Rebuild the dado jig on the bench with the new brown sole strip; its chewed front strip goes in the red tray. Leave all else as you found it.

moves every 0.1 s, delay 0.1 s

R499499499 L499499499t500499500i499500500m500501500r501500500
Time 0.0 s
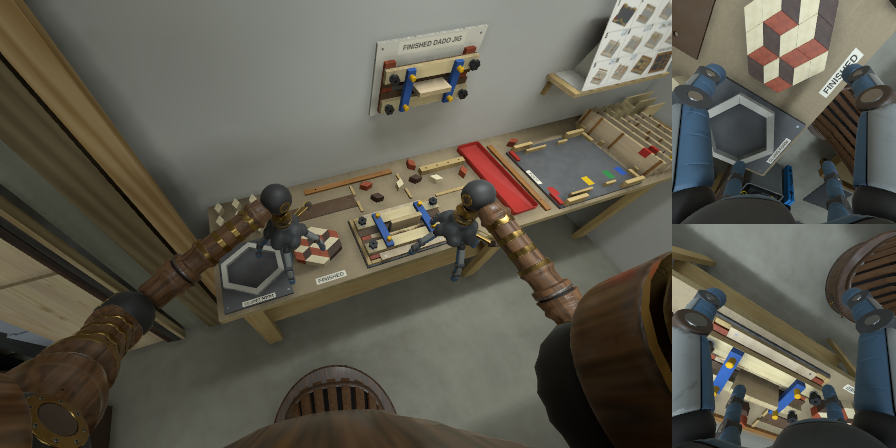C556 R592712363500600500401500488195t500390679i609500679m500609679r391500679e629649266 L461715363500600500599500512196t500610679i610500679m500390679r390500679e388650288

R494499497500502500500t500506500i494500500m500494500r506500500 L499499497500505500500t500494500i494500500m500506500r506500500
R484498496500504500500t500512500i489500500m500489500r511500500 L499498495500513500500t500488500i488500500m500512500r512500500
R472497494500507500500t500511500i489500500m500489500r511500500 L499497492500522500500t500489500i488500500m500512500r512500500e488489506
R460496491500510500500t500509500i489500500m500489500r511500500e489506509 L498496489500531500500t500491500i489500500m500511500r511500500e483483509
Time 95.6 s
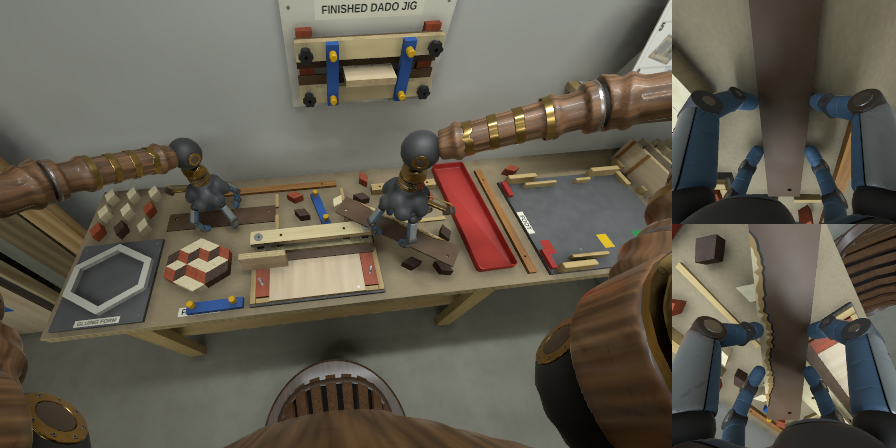C557 R546671360500600500402500478086t500448679i554503679m503554679r448497678e631550331 L401699390500600500422500562102t500561679i561500679m500439679r439500679e355584307

R543499519500518499500e519499481
R543499519500519499500e517501482
R543500519501519500500e517501481
R543500518501518500500e514501483
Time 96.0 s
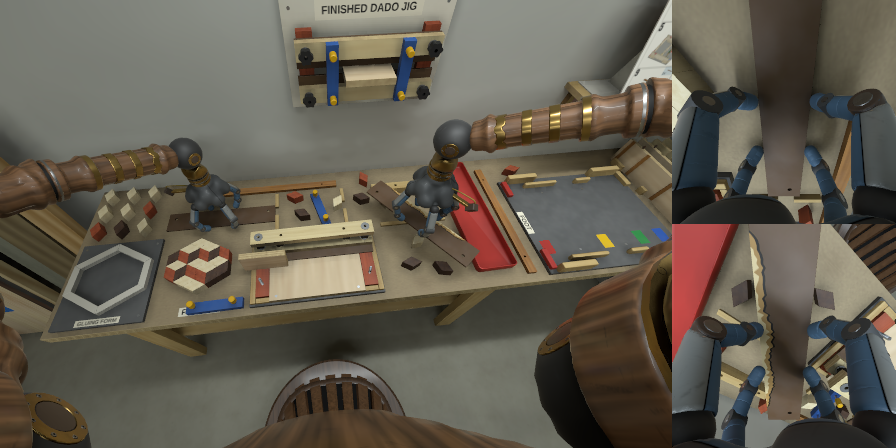C557 R565671369500600500400500507086t500448679i554503679m503554679r448497678e641549321 L401699390500600500422500562102t500561679i561500679m500439679r439500679e355584307

R543500519500518499500e513503485
R543500519500519499500e511504487
R543500519500519500500e509504489
R543499519501518500500e508502489
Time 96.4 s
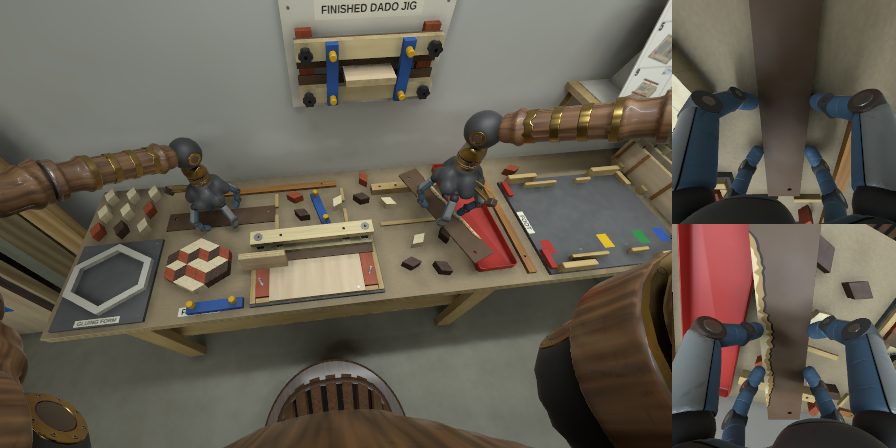C557 R585672378500600500406500535086t500448679i554503679m503554679r448497678e648550313 L401699390500600500422500562102t500561679i561500679m500439679r439500679e354584307

R544500519501518499500e506505492
R544504519500517499500e504509496
R543509519500514500500e504514497
R540516517501509500500e503519499
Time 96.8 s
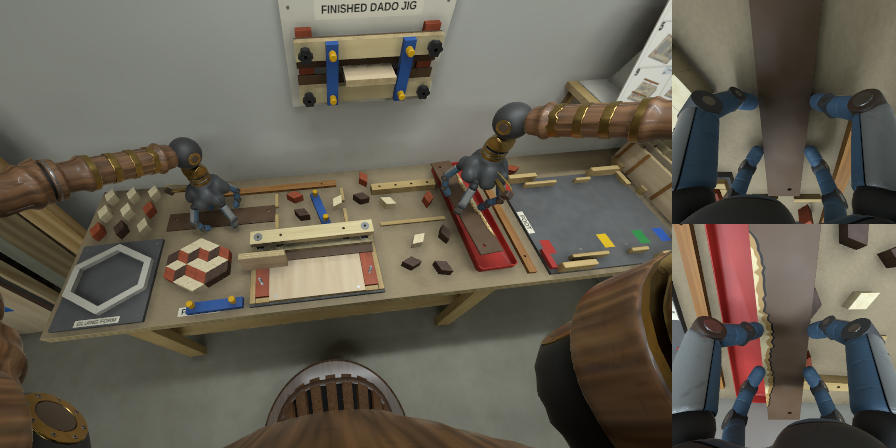C557 R604673387500600499419500558086t500448679i554503679m503554679r448497678e651551308 L401699390500600500422500562102t500561679i561500679m500439679r439500679e354584307

R535522515e500521503
R527520512501501499500
R517514507
R508506503
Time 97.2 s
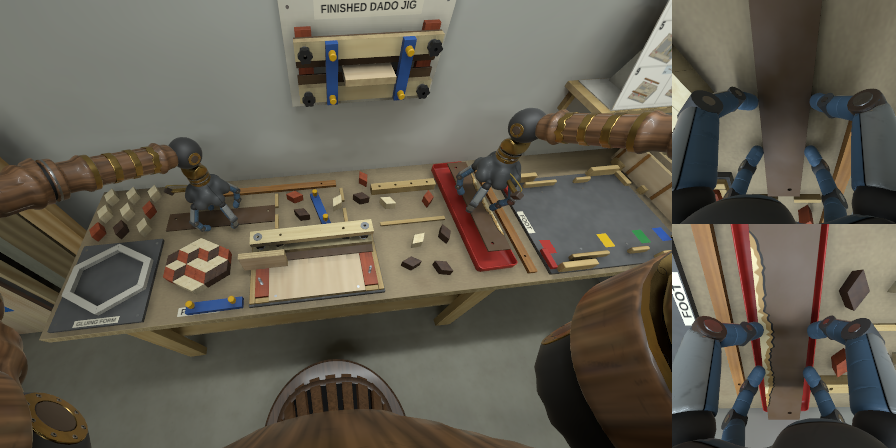C557 R618682393499600500422500563086t500448679i554503679m503554679r448497678e652559307 L401699390500600500422500562102t500561679i561500679m500439679r439500679e354584307

R502501500
hold
hold
hold
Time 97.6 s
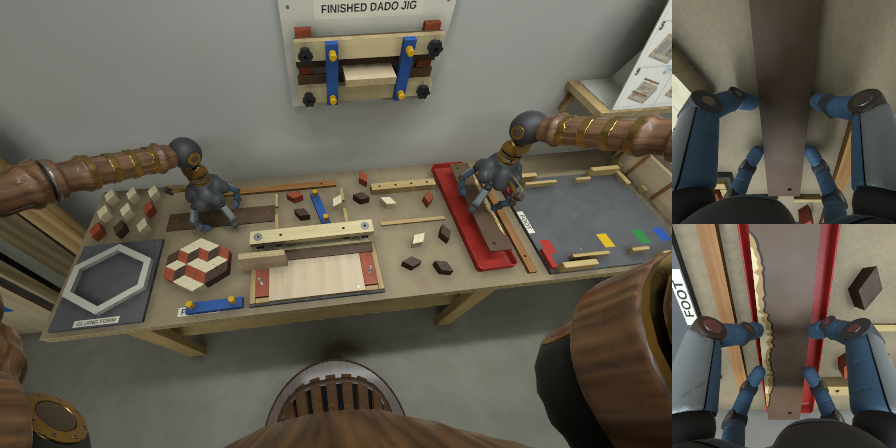C557 R620683393500600500422500563086t500448679i554503679m503554679r448497678e652561308 L401699390500600500422500562102t500561679i561500679m500439679r439500679e354584307

hold
R498497499 L498500499
R497497499
hold
hold
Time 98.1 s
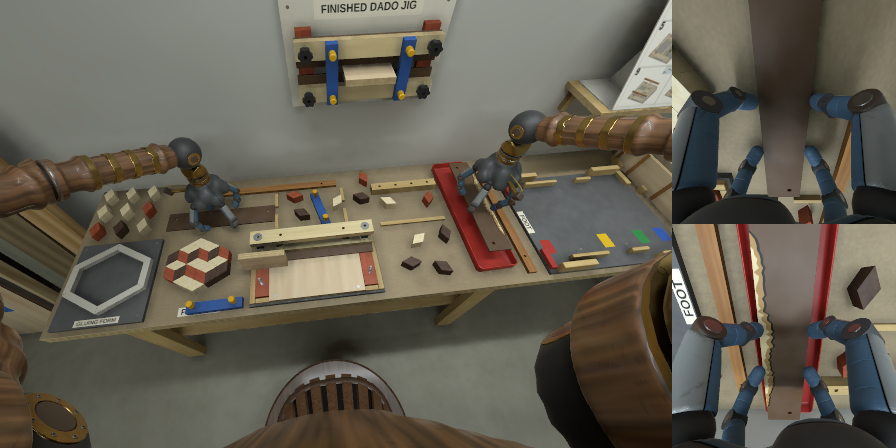C557 R619683394500600500422500563086t500448679i554503679m503554679r448497678e652561308 L400699390500600500422500562102t500561679i561500679m500439679r439500679e354584307

hold
Lt500496500i496500500m500505500r505500500
Lt500490500i490500500m500510500r510500500
Lt500488500i488500500m500512500r512500500
Lt500488500i488500500m500512500r499500500
Lt500487500i501501500m499501500
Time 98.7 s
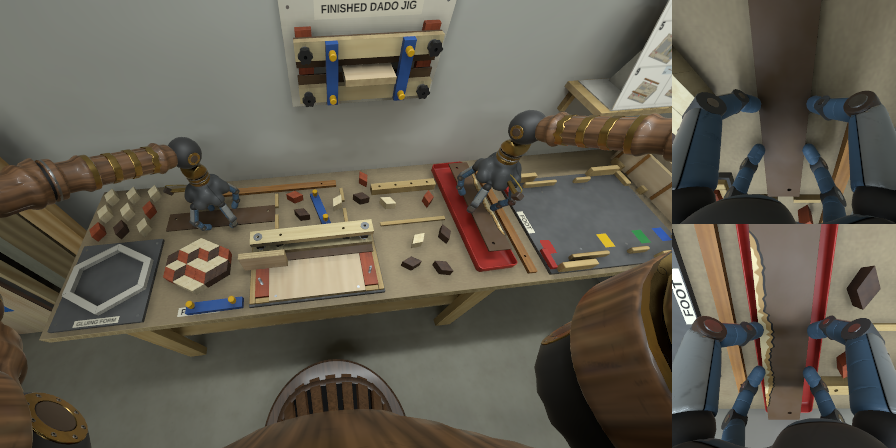C557 R619683394500600500422500563086t500448679i554503679m503554679r448497678e652561308 L401699390500600500422500562090t500554679i555499679m501444679r445501679e354584307

Lt500497499i496501499m499505499r505499499
Lt500494497i492502497m498510497r511499498
Lt500494497i489503497m499513496r513500497
R498501499 L499498498
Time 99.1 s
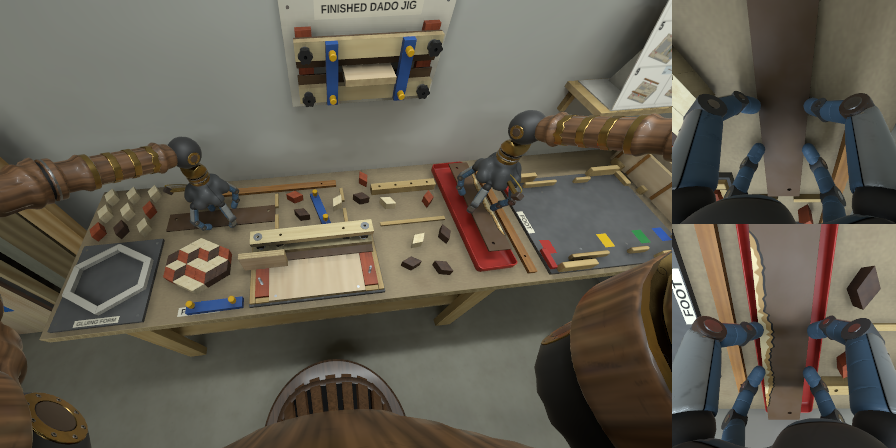C557 R619683394500600500422500563086t500448679i554503679m503554679r448497678e652561308 L400699390500600500422500563087t500551679i555498679m502445680r446501679e354583307

R496510500500499500500 L499491498
R495517501500498500500 L500481498r510497498
R495521501500498500500e492515512 L500474497
R496521500 L500472495
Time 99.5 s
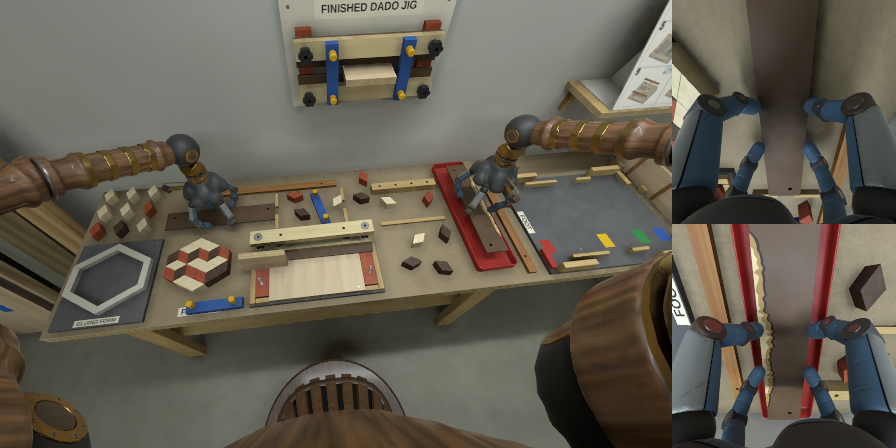C557 R618688394500600500421500562086t500448679i554503679m503554679r448497678e652564309 L401695389500600500422500563085t500551679i554497679m504447679r447503679e353581306

R498518499 L499474494
R499512499 L500481494e499489501
R499504499
hold
